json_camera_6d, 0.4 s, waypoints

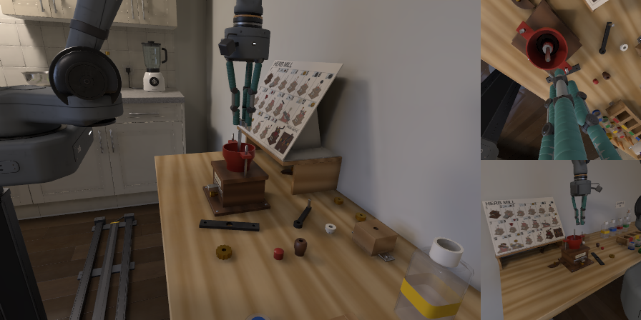R 7 -99 657, -4 94 35, 96 -5 26, 18. Base. Camera 381, 4 -93 -36
{"arm": {"position": [0.007, -0.099, 0.657], "rotation": [-0.262, -0.347, 0.900, 0.964, -0.052, 0.261], "gripper": 0.018}, "base": [0.000, 0.000, 0.000]}

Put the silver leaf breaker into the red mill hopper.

{"arm": {"position": [0.004, -0.116, 0.701], "rotation": [-0.301, -0.347, 0.888, 0.953, -0.070, 0.295], "gripper": 0.000}, "base": [0.000, 0.000, 0.000]}
